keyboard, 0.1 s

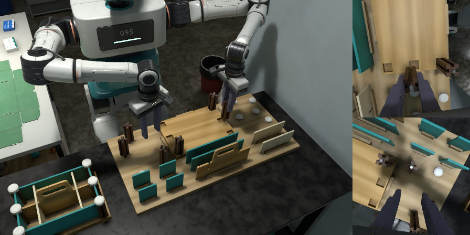R -69 826 724, 1 100 -1, -76 0 -65, 44. L 226 859 893, 0 100 0, -47 0 88, 25. Base. Camera 986, 2 72 69, 100 -2 0

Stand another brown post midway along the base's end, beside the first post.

R> a22 f3 q3 L> a3 f3 w1 e1 x25
